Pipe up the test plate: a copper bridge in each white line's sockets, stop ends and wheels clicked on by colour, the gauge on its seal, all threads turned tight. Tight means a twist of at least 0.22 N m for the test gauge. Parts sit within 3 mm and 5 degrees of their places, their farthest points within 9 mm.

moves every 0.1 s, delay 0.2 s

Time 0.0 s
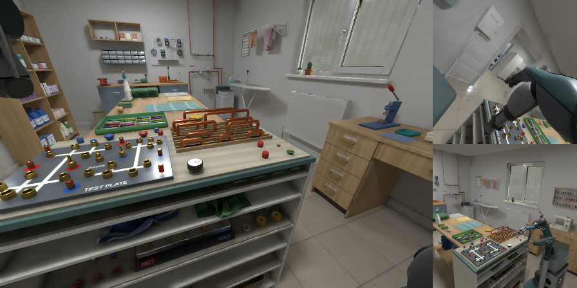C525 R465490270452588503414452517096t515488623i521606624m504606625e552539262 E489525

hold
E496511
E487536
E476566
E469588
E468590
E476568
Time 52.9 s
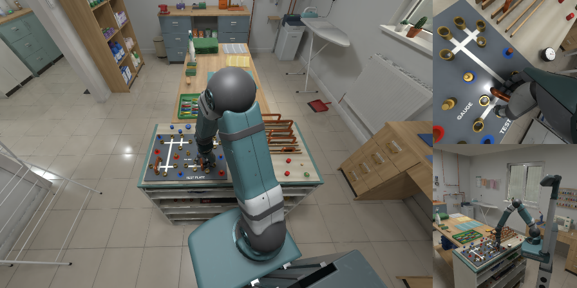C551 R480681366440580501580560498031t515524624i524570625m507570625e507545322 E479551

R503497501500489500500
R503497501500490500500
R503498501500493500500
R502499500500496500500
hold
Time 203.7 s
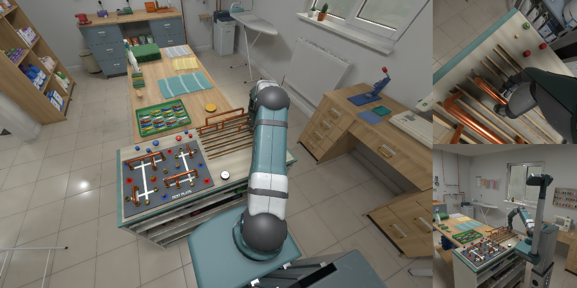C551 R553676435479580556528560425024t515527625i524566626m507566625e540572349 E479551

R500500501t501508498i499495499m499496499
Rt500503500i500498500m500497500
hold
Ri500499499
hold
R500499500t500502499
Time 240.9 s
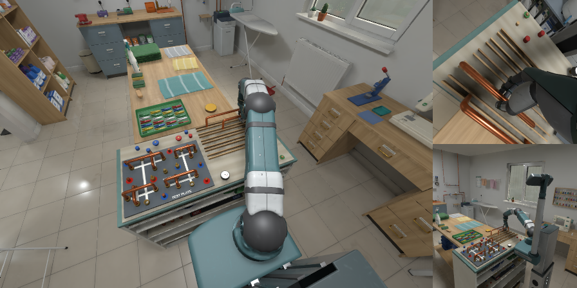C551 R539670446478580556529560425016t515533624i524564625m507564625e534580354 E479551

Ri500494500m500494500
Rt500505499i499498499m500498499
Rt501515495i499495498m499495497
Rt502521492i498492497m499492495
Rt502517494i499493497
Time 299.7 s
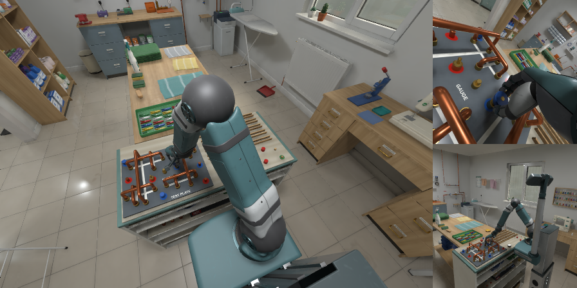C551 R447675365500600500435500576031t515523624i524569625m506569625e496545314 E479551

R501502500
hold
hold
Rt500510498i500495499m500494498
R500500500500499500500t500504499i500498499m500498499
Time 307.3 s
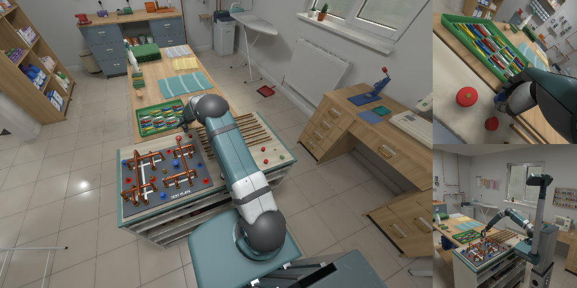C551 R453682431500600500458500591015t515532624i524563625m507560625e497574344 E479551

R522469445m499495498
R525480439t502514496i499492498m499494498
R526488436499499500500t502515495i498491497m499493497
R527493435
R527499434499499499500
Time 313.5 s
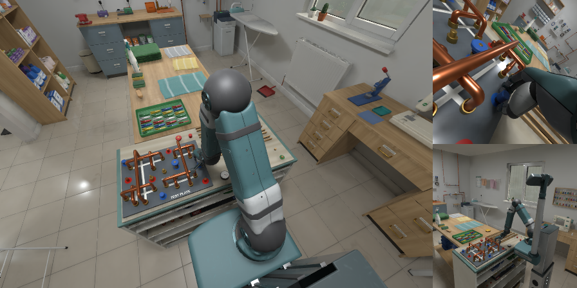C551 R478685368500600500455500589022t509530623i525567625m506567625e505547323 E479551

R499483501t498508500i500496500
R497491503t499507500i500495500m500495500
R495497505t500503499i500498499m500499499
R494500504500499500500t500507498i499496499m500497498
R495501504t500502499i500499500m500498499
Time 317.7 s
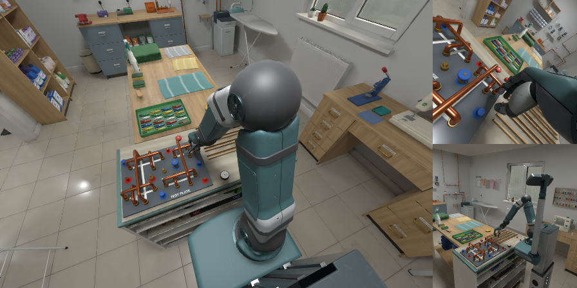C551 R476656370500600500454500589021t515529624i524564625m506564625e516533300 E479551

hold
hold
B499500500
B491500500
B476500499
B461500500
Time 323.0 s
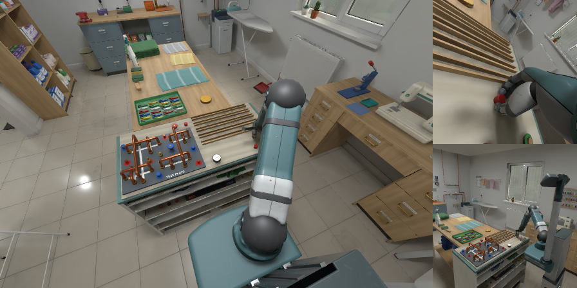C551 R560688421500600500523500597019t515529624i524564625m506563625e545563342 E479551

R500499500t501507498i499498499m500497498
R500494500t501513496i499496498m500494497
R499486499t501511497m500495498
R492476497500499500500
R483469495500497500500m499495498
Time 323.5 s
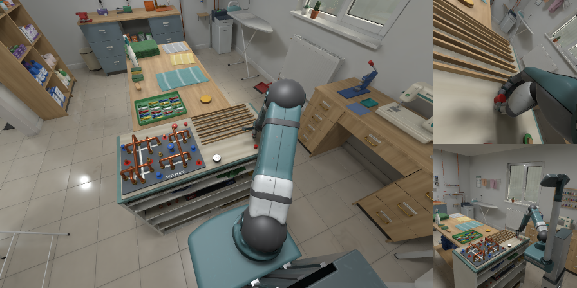C551 R560687421500600500523500597016t515531624i523562625m506561625e545563342 E479551

R464471491500493500500
R447476486500490500500
R438482483500488500500t501510497i499495499
R434485482499487500500t501512497i499494499m500494498
R433487482499487500500t501513496i499493498m500493497
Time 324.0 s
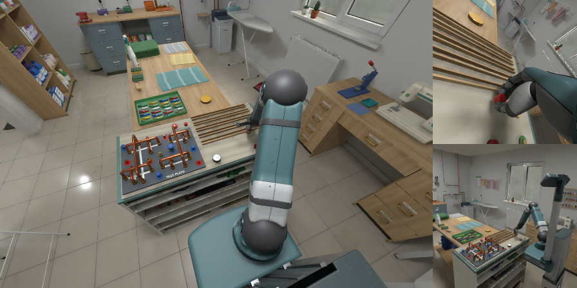C551 R546674417500600500514499599016t515531624i524562625m506561625e538552334 E479551

R432488482499486501500t501514496
R431488482500486501500
R431488482500486501500
R431488481500485501500
R430488481500485500500
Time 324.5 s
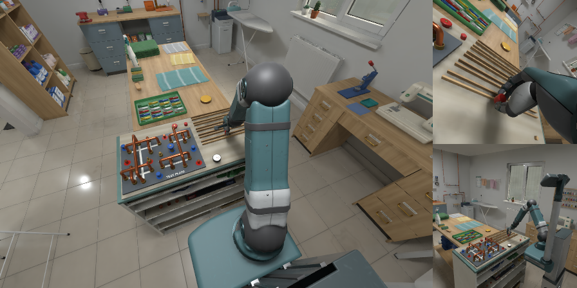C551 R512666408501600500490500599015t515531624i524562625m506560625e524545325 E479551

R430488481499485500500
R430488481499486501500
R430488481500486501500
R430488480500486501500
R430488480500486500500
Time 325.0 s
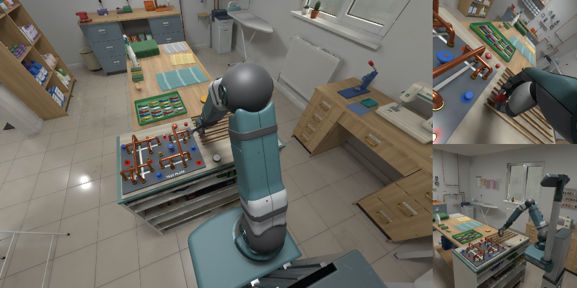C551 R481661400501600500466500594015t515531624i524562625m506560625e512542319 E479551

R431488480500486500500
R431488480500487501500
R430488480500488501500
R431488480500488501500
R431488480500488500500
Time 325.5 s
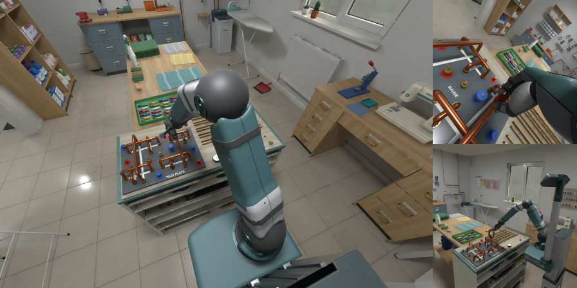C551 R443654390501600500441500581015t515531624i524562625m506560625e501543314 E479551

R432488480500489500500
R432489480500490501500
R432496479500490501500
R434507480500491501500
R442526483500492501500t500514496m500494498
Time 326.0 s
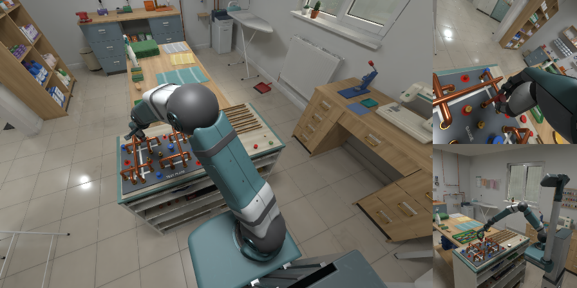C551 R407647381501600500426501567015t515531624i524562625m506560625e487550313 E479551

R453542486500494501500
R469551490500496501500
R482552494
R492543497501499501500
R497530499
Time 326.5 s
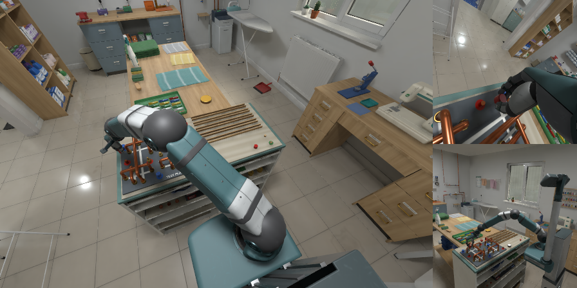C551 R380662373501600500418501557015t514532624i524562625m506561625e470567316 E479551

R500517500t501511497i499494498
R500509500500500500500t500508498i500496499m500495498
hold
hold
R501500500t501509497
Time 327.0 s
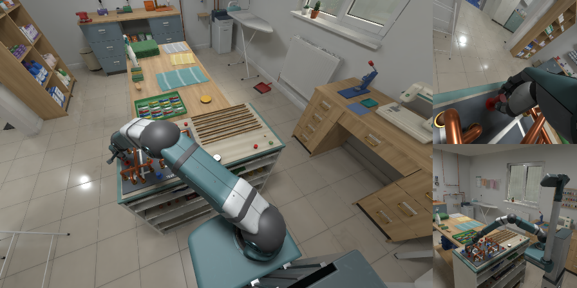C551 R378676372500600500417500556015t514531624i524562625m506561625e465576318 E479551

hold
hold
hold
R501501500
R501503501
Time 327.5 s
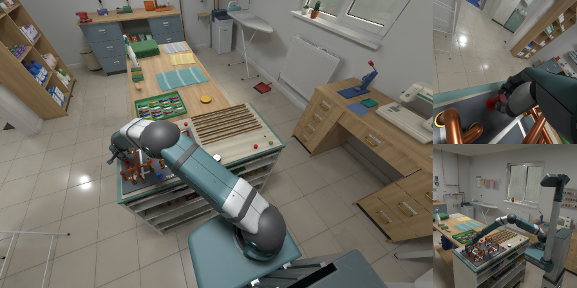C551 R378677372500600500417500556015t514531624i524562625m506561625e465576318 E479551

R501504501
R501504501
R501504500
R501503500
R500503500
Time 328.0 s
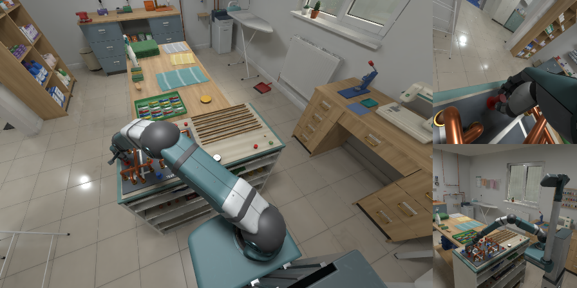C551 R378678373500600500417500556015t514531624i524562625m506561625e465577318 E479551

R500503500
R499503500t502510498i499495498
R500504499t502511497i498494498m500494498
R501504499t502512497
Rt502514496i499494498m500493497
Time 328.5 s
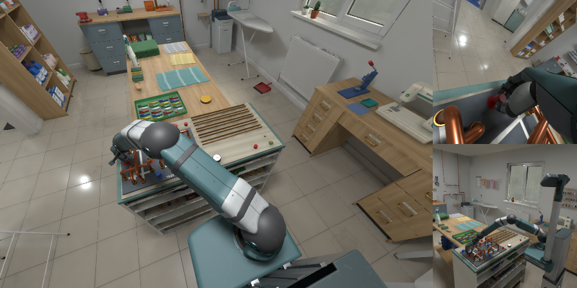C551 R378680373500600500417500556015t515531624i524562625m506561625e465578319 E479551

R501504500i499493498
R501505500
hold
hold
hold
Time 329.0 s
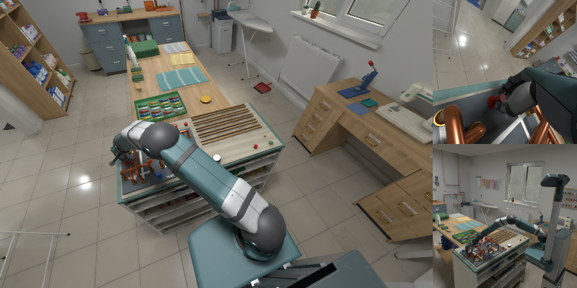C551 R378680373500600500417500556015t515531624i524561625m507560625e464578319 E479551

R501502499t501507498i499497499m500497499
R501500499t500501500i500500501m500499500
Rt500498500i500502500m500502500
R500500500t500496500i500504500m500504500
R500497500t500495500m500504500
R500493500t500497500i500503500m500503500
R500488500m500503500
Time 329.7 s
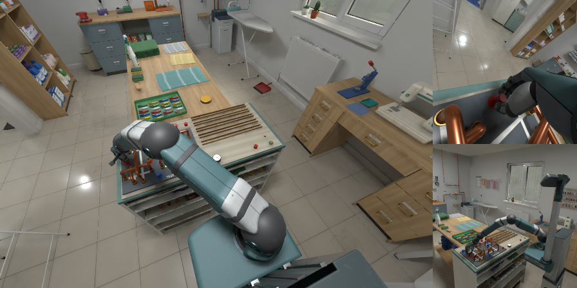C551 R378680373500600500417500556020t515529624i524564625m507563625e465578319 E479551

R500486500t500505500i500496500m500496500
R498488501t500504500
R497492502t500504500i500496500
R495497503
R495500504t501507499i499497499m500497499
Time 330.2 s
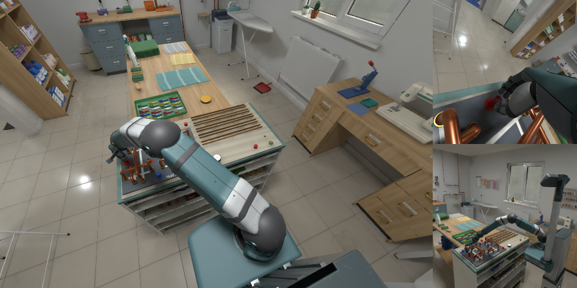C551 R378675373500600500417500556019t515530624i524564625m507563625e466575318 E479551

R495501504t500501500i500499500m500499500
R496502503t500505499i499496499m499497499
R498502501t500497501i500501501m500502501
hold
Rt500497501
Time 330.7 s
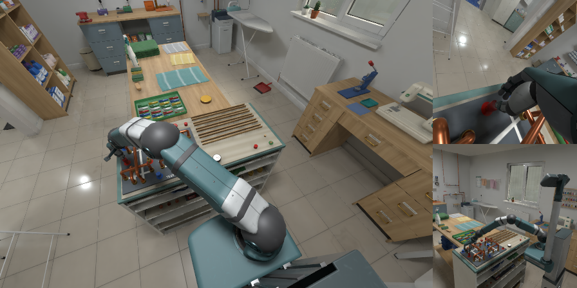C551 R375674375500600500417500556011t515534623i523560625m506560625e465578319 E479551

hold
hold
R500503500
R500506500
R500509500
R500512500
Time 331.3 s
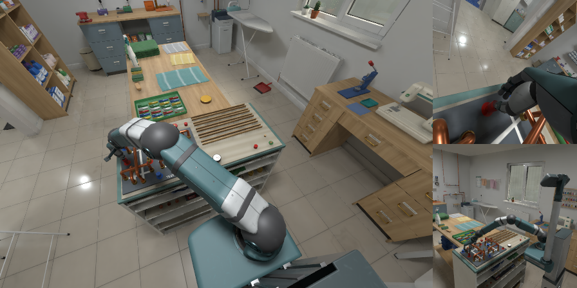C551 R375675375500600500417500556015t515532624i523562626m507562626e465578319 E479551

R500515500
R500517501
R500520501t500503500
R500522501t501504500
R500523500
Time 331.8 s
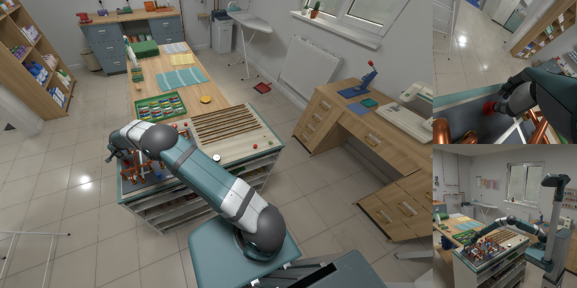C551 R374677375500600500417500556018t515529625i523562626m507562626e463581320 E479551

R500524501t501505500
R500524501t501505499
Rt502506499
hold
R500524501t502507500
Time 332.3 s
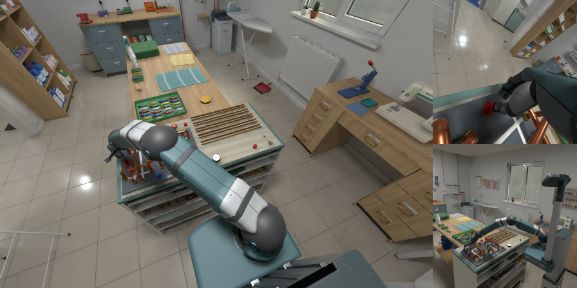C551 R374677375501600500417501556018t514529624i523562626m507562626e462581320 E479551

hold
Rt502507499
R500524501t503502499i500506500m500505500
R500522501t503499499i500507500m500507500
R500518501t503498500
R500514501t503498500
R500510501t503498501
R500507500t503497501
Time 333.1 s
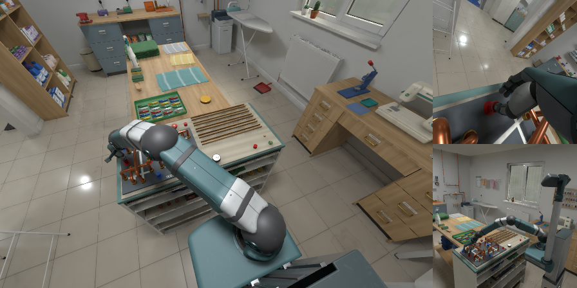C551 R374677375501600500417501556025t515528623i523568626m507569626e463581320 E479551

R500503500
R501499500t502497501
R501494500t502497501
R500491500t500498501
R500491500t499499500
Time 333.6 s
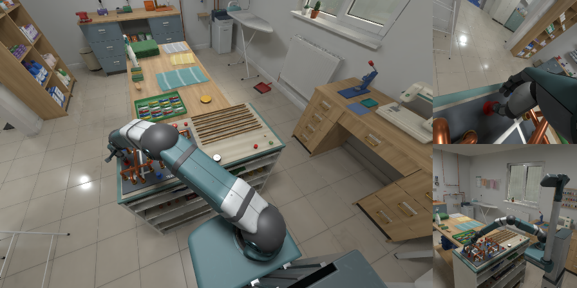C551 R375677374501600500417501556028t517525624i523569626m507569626e464580319 E479551

R500495500t498500500
hold
hold
R500502501t500506500i500494500m500494500
R499504501t500506500
R499504501t500506500m500494500
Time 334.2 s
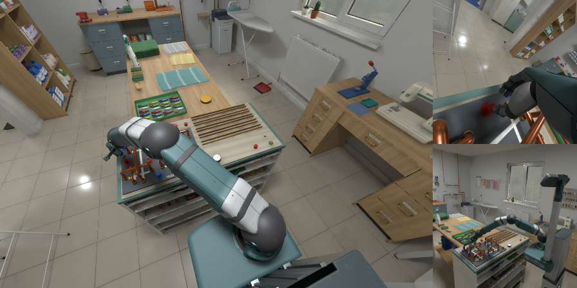C551 R375674375500600500417500556030t515524625i523569626m507569626e465578319 E479551

R499503501t500504499i500497499m500498499
R500503500t500508498i500495498m500496498
R500503500t500501500i500499500m500499500
Rt500498501i500501501m500501501
Ri500502501
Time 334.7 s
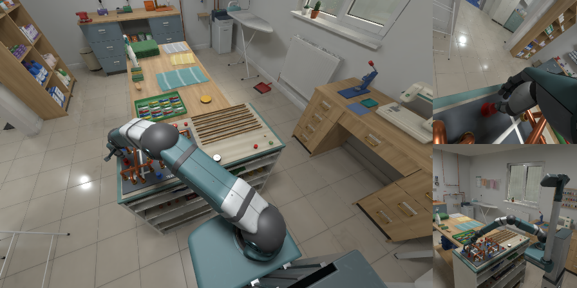C551 R375675375500600500417500556013t516533624i524561625m507562625e464579319 E479551

Rm500501500
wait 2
R500502500
R500504500
hold
R500503500
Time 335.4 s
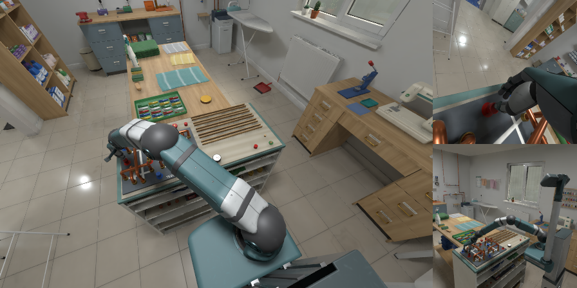C551 R375676375500600500417500556016t515531625i524562626m507562625e464580319 E479551

R499503500
R498504500
hold
R499503500t500501499
R500503501
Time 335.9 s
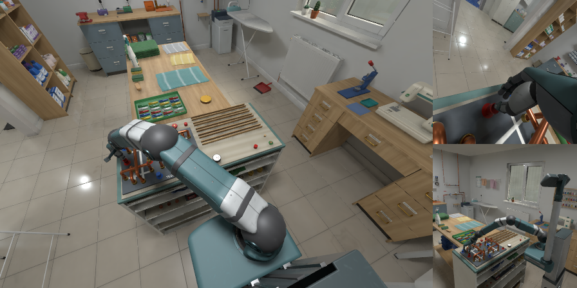C551 R374677375500600500417500556016t515531625i524562626m507562625e463581319 E479551

hold
R501502501
R502502500
R502502499t499499501
R502502498t499498501
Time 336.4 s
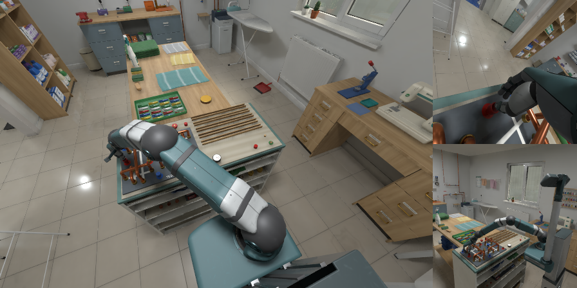C551 R374677375500600500417500556015t515532624i524562626m507562625e463581319 E479551

R500502499
R499503500
R500503500t500497501
R501504501t500497501
hold
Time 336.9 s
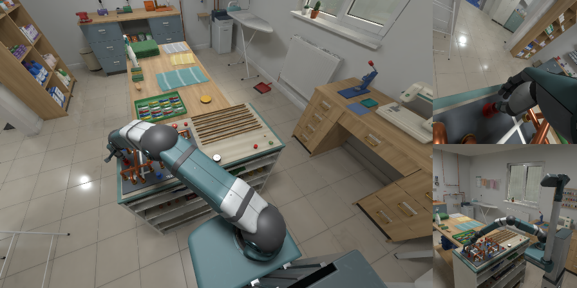C551 R374677375500600500417500556015t515532624i524562626m507562625e463581319 E479551

hold
R501504500
Rt500497501
hold
hold
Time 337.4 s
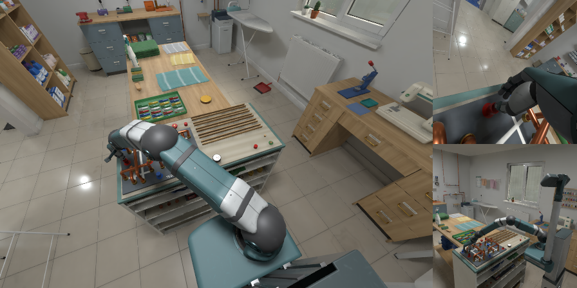C551 R374677375500600500417500556015t515532624i524562626m507562625e463581319 E479551

R501502500
R502500500
R503500499
hold
R501501500
R500503500t500501500
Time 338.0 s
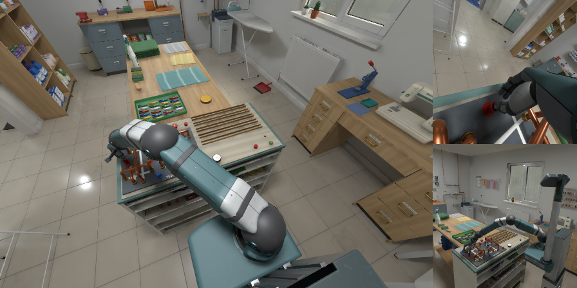C551 R375677375500600500417500556017t515530625i524562626m507562625e464580319 E479551

R501506500t500502499
R501510500
R500513500
R500516500t500503499
R500518501
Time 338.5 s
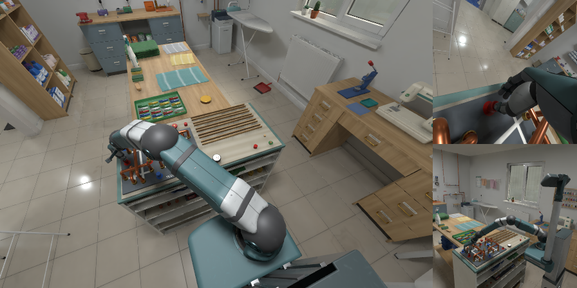C551 R374678375500600500417500556018t515529625i524562626m507562625e463580320 E479551

R500520501t501504500
R500521501
hold
R500522501t501505500
Rt502505500
hold
Rt502506500
